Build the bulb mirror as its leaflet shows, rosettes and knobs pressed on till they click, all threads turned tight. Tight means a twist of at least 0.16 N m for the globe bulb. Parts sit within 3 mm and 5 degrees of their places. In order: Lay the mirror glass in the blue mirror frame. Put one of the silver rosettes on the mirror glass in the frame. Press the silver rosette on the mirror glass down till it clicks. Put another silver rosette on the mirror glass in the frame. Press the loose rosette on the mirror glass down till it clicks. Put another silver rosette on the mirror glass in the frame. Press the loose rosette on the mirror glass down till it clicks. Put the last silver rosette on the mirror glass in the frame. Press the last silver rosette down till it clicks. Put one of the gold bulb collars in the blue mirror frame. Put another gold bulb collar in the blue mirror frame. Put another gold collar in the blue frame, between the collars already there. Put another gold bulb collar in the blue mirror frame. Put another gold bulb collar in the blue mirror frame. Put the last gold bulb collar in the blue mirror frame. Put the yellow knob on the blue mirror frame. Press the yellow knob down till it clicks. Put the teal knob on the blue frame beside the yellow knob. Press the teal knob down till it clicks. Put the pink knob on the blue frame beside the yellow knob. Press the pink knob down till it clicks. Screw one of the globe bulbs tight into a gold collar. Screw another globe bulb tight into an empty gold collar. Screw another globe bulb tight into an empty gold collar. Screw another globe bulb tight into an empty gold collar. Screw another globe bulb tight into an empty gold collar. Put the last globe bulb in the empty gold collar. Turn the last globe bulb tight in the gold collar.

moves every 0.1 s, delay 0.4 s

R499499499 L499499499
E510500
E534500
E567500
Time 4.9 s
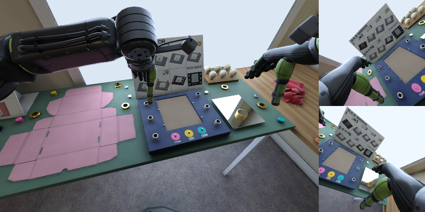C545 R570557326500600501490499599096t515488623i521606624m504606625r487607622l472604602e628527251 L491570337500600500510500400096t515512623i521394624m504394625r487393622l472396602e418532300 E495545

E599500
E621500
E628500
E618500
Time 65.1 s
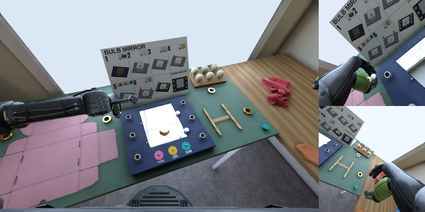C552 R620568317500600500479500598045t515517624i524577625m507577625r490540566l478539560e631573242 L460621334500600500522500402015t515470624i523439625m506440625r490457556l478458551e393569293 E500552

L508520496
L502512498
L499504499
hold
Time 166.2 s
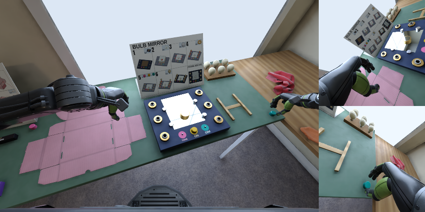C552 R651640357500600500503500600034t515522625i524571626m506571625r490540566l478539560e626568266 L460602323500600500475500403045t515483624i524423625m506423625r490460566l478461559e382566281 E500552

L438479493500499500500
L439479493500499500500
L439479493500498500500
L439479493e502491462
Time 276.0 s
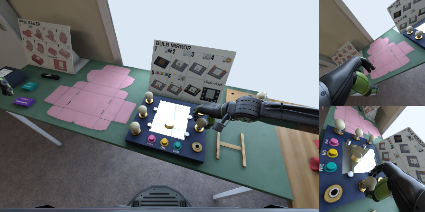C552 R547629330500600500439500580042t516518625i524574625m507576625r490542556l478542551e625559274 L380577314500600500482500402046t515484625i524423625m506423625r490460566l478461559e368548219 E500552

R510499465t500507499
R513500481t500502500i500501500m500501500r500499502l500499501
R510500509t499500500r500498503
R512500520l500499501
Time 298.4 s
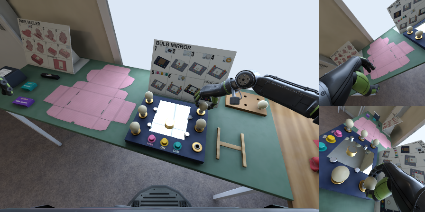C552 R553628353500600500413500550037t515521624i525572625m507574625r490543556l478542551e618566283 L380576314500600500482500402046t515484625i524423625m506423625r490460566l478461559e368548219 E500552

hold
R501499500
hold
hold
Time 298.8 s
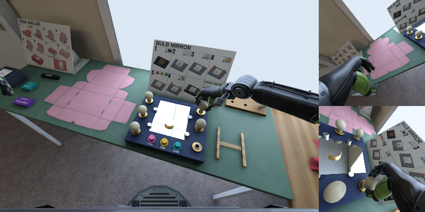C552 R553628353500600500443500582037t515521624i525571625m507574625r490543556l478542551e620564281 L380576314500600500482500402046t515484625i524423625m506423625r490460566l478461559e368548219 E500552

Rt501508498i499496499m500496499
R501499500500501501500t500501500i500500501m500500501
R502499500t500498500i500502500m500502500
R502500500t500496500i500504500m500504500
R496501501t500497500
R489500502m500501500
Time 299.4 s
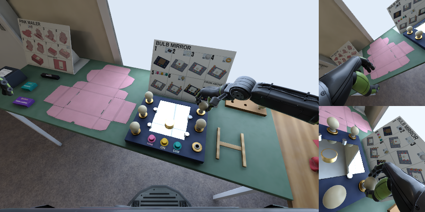C552 R553628353500600500447500585037t515520624i525571625m507574625r490543556l478542551e620564281 L380576314500600500482500402046t515484625i524423625m506423625r490460566l478461559e368548219 E500552

R483499505i500501500
R482499503
R493499482t501506500
R507499464t500508500
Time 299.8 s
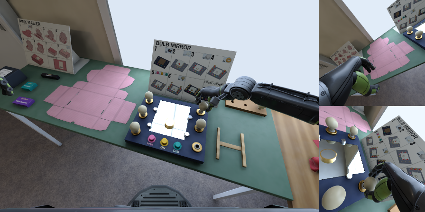C552 R552629354499600500448500585045t515516624i525575625m507577625r490543556l478542551e619565281 L380576314500600500482500402046t515484625i524423625m506423625r490460566l478461559e368548219 E500552

R513499480t500503500i500501500r500498502l500499502
R512499508r500499504l500499503
R514500518t500499500
R518500515m498497499r500500503
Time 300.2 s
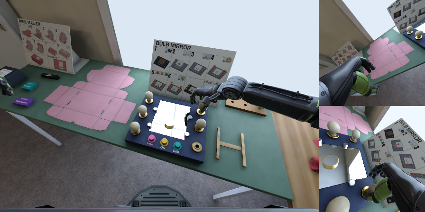C552 R547629352500600500448500585048t515514625i525576625m507577625r490543556l478542551e618566283 L380577314500600500482500402046t515484625i524423625m506423625r490460566l478461559e368548219 E500552

R520500511l500500502
R521500507m498496499
R523500500i499498500m499497499r500499501
R522500498m500499500r500499501
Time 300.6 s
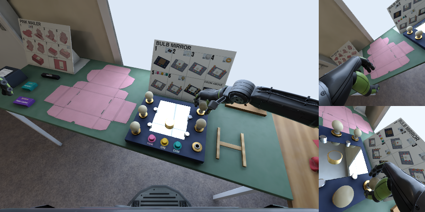C552 R551629350499600500447500585046t515517625i525577625m508580626r490542559l478541553e621565280 L380576314500600500482500402046t515484625i524423625m506423625r490460566l478461559e368548219 E500552

R503500513i498492500m501501501l501499501e494499510
R483500527i498490499m501501501e481503528
R479499514i499496499r500500501e486502520
R487499491i500501500r500500502l500500502
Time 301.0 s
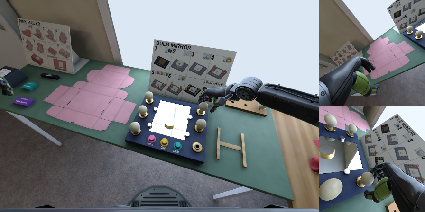C552 R559629353499600500448499585049t515516625i525584626m506576625r490542561l478541555e622564277 L380576314500600500481500402046t515484625i524423625m506423625r490460566l478461559e368548219 E500552

R487499482
R481499484t504501500r500500502
R478499495
R480499500t504505500
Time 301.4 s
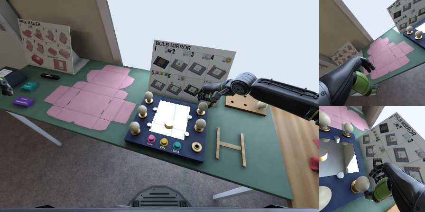C552 R556629360500600500448500585045t514516625i523575625m507577626r490541562l478540556e618565283 L380577314500600500482500402046t515484625i524423625m506423625r490460566l478461559e368548219 E500552

R492499483t503507500l501499501
R506499465t502508500
R513499480t500502500r500499501
R512499507t499499500
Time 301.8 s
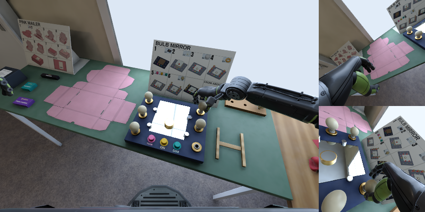C552 R549629355500600500448500585051t514511625i523577625m507577626r490541564l478540558e617566284 L380576314500600500482500402046t515484625i524423625m506423625r490460566l478461559e368548219 E500552

R515500518t498498500
R519500515m498497499
R520500511m498496499
R520500508
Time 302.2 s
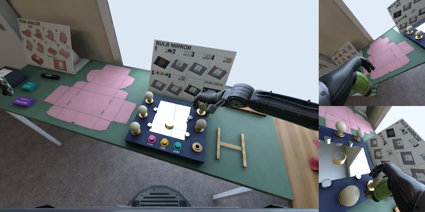C552 R549629346499600500448499585045t517518625i523577625m507579626r490541565l479539559e621566279 L380577314500600500481500402046t515484625i524423625m506423625r490460566l478461559e368548219 E500552

R523500501m499496499e506492493
R522500498i499495500m500499500e507493491
R503500513i499492499m501501500
R483500528i500490499
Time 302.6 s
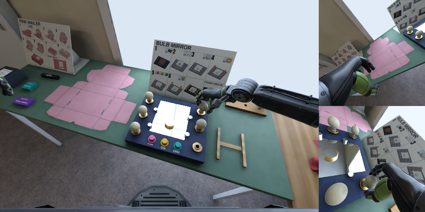C552 R555629352499600500448500585048t515516625i524579626m506579626r490540565l479539559e621565279 L380577314500600500482500402046t515484625i524423625m506423625r490460566l478461559e368548219 E500552

R480499515i500497500
R487499490i500501500r500500501l500500501
R487499481
R482499484t504501500
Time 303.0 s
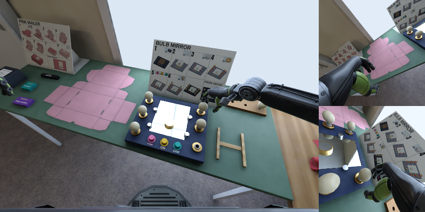C552 R560629355499600500448500585046t515516625i523579626m506576625r490540565l479539559e621563279 L380576314500600500482500402046t515484625i524423625m506423625r490460566l478461559e368548219 E500552

R478499495t505503500
R479499501
R492499483t504507499
R507499464t502508499
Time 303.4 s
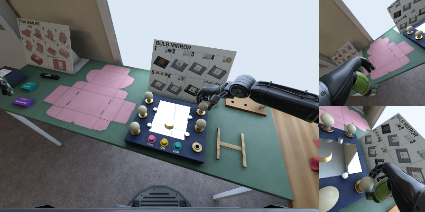C552 R554630356500600500448500585048t511514624i523576625m507577625r490540566l479539560e619565282 L380576314500600500481500402046t515484625i524423625m506423625r490460566l478461559e368548218 E500552

R513499480t500502500
R511499508t498499500e500494502
R514500519e497495506
R519499516
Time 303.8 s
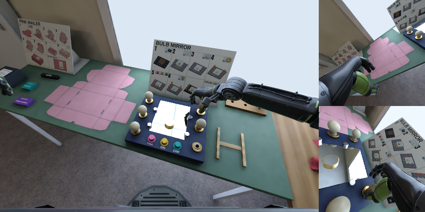C552 R547630352500600500448500585047t516515624i523577625m507577625r490540566l479539560e618566283 L380576314500600500482500402046t515484625i524423625m506423625r490460566l478461559e368548219 E500552

R521500511m498496499
R521500507
R523499501m499496499
R522500498i499495500m500500501
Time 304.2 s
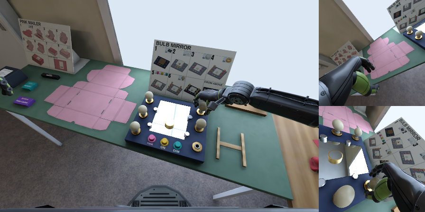C552 R551630350499600500448500585047t516517624i523577625m508580626r490540566l479539560e620565281 L380576314500600500482500402046t515484625i524423625m506423625r490460566l478461559e368548219 E500552

R503501513i499492500
R483500528i500490500
R479499515i500497500
R488499490i500501500
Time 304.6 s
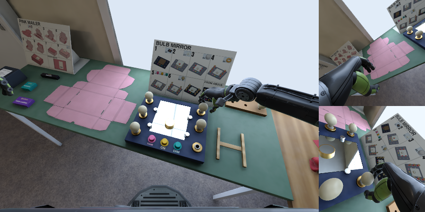C552 R559630353499600500448499585048t515517624i524584625m506576625r490540566l479539560e622564277 L380577314500600500481500402046t515484625i524423625m506423625r490460566l478461559e368548219 E500552

R493499480i500502500
R494498482t504500501
R496499490t504501501
R500500497t501501500
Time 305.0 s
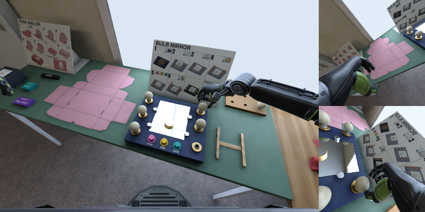C552 R556630360500600500448500585045t514516624i524575625m506577626r490540566l479539560e618565283 L380576314500600500482500402046t515484625i524423625m506423625r490460566l478461559e368548219 E500552

hold
Rt499500500
R501499499
hold
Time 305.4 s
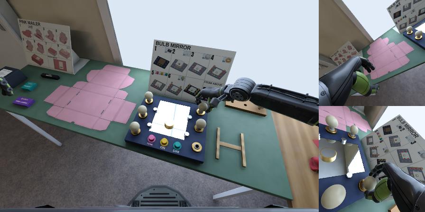C552 R553630354499600500448500585046t515516624i523577625m506577626r490540566l479539560e619565281 L380576314500600500482500402046t515484625i524423625m506423625r490460566l478461559e368548219 E500552

R497499499
R491500502e495498508
R485500504
R481499507
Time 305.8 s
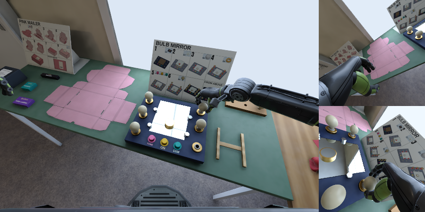C552 R553630353499600500448500585046t515516624i523577625m506577626r490540566l479539560e620565281 L380577314500600500482500402046t515484625i524423625m506423625r490460566l478461559e368548219 E500552

R487499494t502506500
R501499470t501509499
R511500469
R512499496t500501500
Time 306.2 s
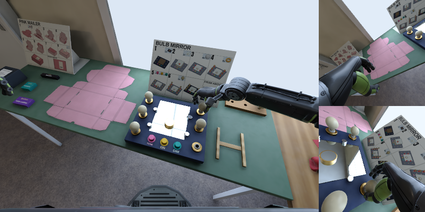C552 R549630355500600500448500585052t514510625i523577625m506577626r490540566l479539560e618565284 L380576314500600500482500402046t515484625i524423625m506423625r490460566l478461559e368548219 E500552

R512500515t499499500
R516500516m500496498
R519500512
R520500509m500496498
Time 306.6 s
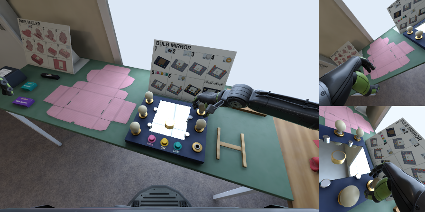C552 R549630347499600500448499585046t516518624i523577625m506580626r490540566l479539560e621565279 L380576314500600500481500402046t515484625i524423625m506423625r490460566l478461559e368548219 E500552

R521499504m499496499
R524499498m500499500
R514500505i499494500m500501501
R491501523e486501521
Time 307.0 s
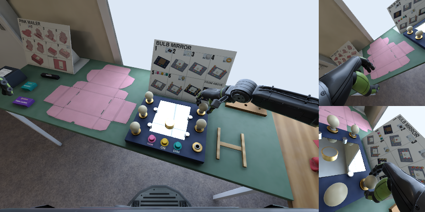C552 R555630353499600500448500585047t515517624i524579625m507578625r490540566l479539560e621565279 L380577314500600500482500402046t515484625i524423625m506423625r490460566l478461559e368548219 E500552

R479500523i500495499
R484498502i500500499
R489499484i500501500
R484499481
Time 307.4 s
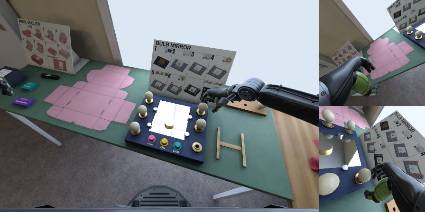C552 R561631356499600500448500585046t515517624i523578626m506577625r490540566l479539560e622564278 L380576314500600500481500402046t515484625i524423625m506423625r490460566l478461559e368548219 E500552

R479499489t505502501
R477498501t506504501
R485498493
R500499470t503510500
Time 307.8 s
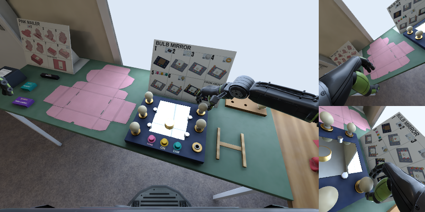C552 R554631356500600500448500585048t511514624i523577625m506577625r490540566l479539560e618565282 L380577314500600500481500402046t515484625i524423625m506423625r490460566l478461559e368548218 E500552

R511500469t500505499
R512499495t499500499
R512499515t498498500
R516500517
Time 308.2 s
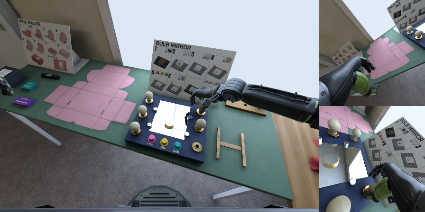C552 R547631352500600500448500585047t517515625i523577625m506577625r490540566l479539560e617566284 L380577314500600500482500402046t515484625i524423625m506423625r490460566l478461559e368548219 E500552

R515500512m499497499e501495500
R508499508m499496499e499495503
R501498505t500505500m499500500
R500499502m500502500
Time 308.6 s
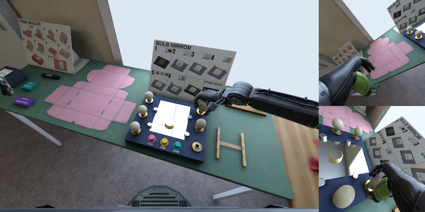C552 R552631351499600500448500585047t516516624i523577625m507580626r490540566l479539560e620565280 L380576314500600500482500402046t515484625i524423625m506423625r490460566l478461559e368548219 E500552

R500500500t500505500
Rt500502500i500499500m500498500
Rt500507499i500496500m500495500r500500498l500501498
Rt501513497i500493499m500493499r500500497l501500497
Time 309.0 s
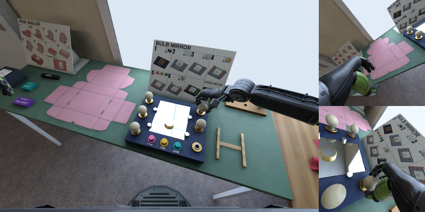C552 R553631354499600500448500585045t515518625i523577625m506578625r490540566l479539560e619564281 L380577314500600500481500402046t515484625i524423625m506423625r490460566l478461559e368548219 E500552

Rt501516497i500493499m500493499r500500497l501500497
Rt501515497r500500497l501501497
Rt501517497i499492499m500494499r500500497l501500497
R500499500500503500500t502520495i499491498m500493498r500500497l500500498
R500499499500509500500t502521495i499490498m500492498r500500497l500500498
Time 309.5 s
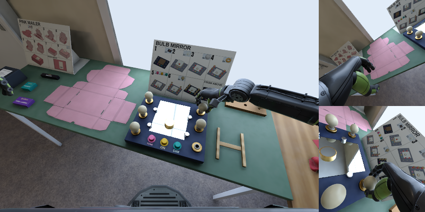C552 R553631354500600500448500585040t515520625i524574625m506575625r490540564l479539558e619564281 L380577314500600500482500402046t515484625i524423625m506423625r490460566l478461559e368548219 E500552

R500499499500514500500r500500497l500500498
R500498499501516500500l500501498
R500498500501516500500t504521495r500501498l500501498
R500499500500515500500
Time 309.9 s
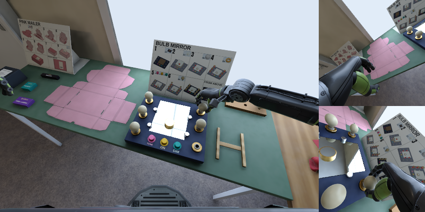C552 R553631354500600500449500586038t515521624i524574625m506573625r490540561l479539555e619565281 L380576314500600500482500402046t515484625i524423625m506423625r490460566l478461559e368548219 E500552

R500499500500515500500
R500499500500516500500t507521495r499501499l500501499
R501498500500514500500
R501499501500509500500
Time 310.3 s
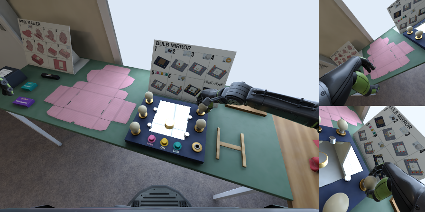C552 R553631353500600500469500595038t513521624i524573625m507574625r491540558l479540552e619567281 L380577314500600500481500402046t515484625i524423625m506423625r490460566l478461559e368548219 E500552

R502499500500507499500t508521495m499491497r500502499
R502498500500506499500
R502499500500506500500
R501499499500500500500
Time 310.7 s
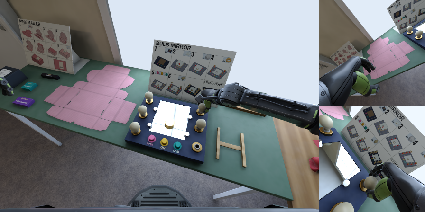C552 R553631353499600500490500600037t512521624i525572625m507574625r490541557l478541551e617569283 L380577314500600500481500402046t515484625i524423625m506423625r490460566l478461559e368548219 E500552

Rt509521495
hold
hold
hold
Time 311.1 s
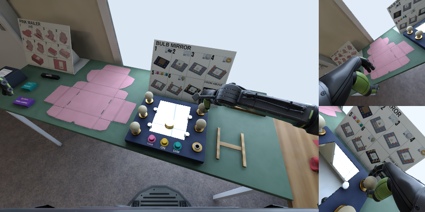C552 R553631353500600500499500600037t513521624i525572625m507574625r490543556l478542551e616570284 L380577314500600500482500402046t515484625i524423625m506423625r490460566l478461559e368548219 E500552

Rt506519496i498493499m499492498
R501498499t503508498i499497499m500496499
Rt500499500i500501500m500501500
R501497500t500497500i500502500m500502500
R501490499t500496500i500504500m500504500
R502482499t500493500i500507500m500507500r500499502l500499502
R510472500500499500500t500493500i500505500m500504500r500498506l501498505
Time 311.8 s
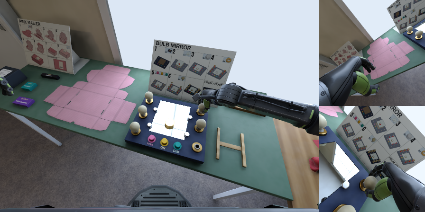C552 R553631353500600500496500600038t515521624i524573625m506574625r490543556l478542551e616570284 L380577314500600500482500402046t515484625i524423625m506423625r490460566l478461559e368548219 E500552

R521467502500498500500t500496500i499503500r500499505l500499504
R535476503500496500500t500499500r500499503
R548490504500494501500t500501500r500500502l500500502
R557499506500494501500r500500502
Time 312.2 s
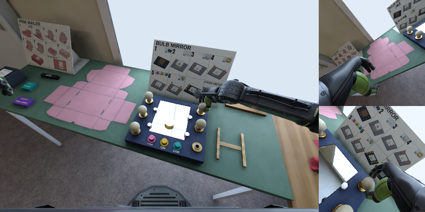C552 R554626353500600500497500600049t515515624i525579625m506580625r490542557l478541552e617568284 L380577314500600500482500402046t515484625i524423625m506423625r490460566l478461559e368548219 E500552

R560501506500494500500r500500502
R561501506500493500500r500500502l500500502e511490479
R561501507500493500500r500500502
R562501507501494500500r500500502
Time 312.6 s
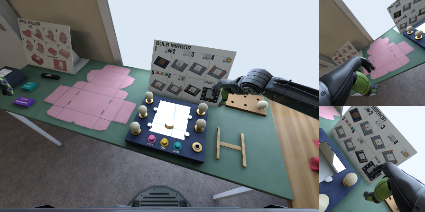C552 R570618356500600500490500599052t515513624i524580625m506581625r490541562l478540556e623562276 L380577314500600500481500402046t515484625i524423625m506423625r490460566l478461559e368548219 E500552

R561502506500493500500l501500501
R561502507500493500500r500499501
R560501507500493500500r500499501
R556502506501493499500l500499501
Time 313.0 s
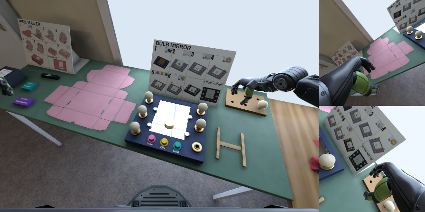C552 R597619359500600500480500598052t515513624i524580625m506581625r490541564l478540558e628559266 L380576314500600500482500402046t515484625i524423625m506423625r490460566l478461559e368548219 E500552

R549504505501494499500
R536511503500496499500
R523517502500497499500
R512516501
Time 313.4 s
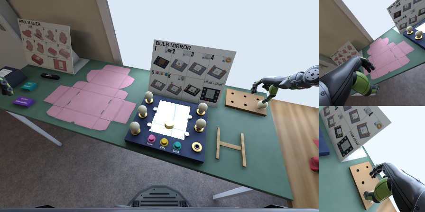C552 R626620363499600500469500595052t515513624i524580625m506581625r490540566l479539559e628561267 L380576314500600500482500402046t515484625i524423625m506423625r490460566l478461559e368548219 E500552

R504509500
R500503499
hold
hold
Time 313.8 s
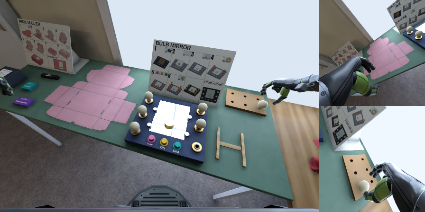C552 R637626364499600500465500594052t515513624i524580625m506581625r490540566l478539560e624564272 L380576314500600500482500402046t515484625i524423625m506423625r490460566l478461559e368548219 E500552

hold
hold
hold
hold
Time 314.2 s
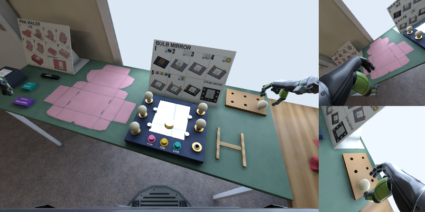C552 R637627364500600500465500594052t515513624i524580625m506581625r490540566l478539560e624566274 L380576314500600500482500402046t515484625i524423625m506423625r490460566l478461559e368548219 E500552

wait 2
R499506500
R499514500
R499520500e495506505
R499521499t500506500i500494500m500494500
R500516499t500502500i500499500m500499500
R500510499t500508499i500497500m500497499r500500499l501501499
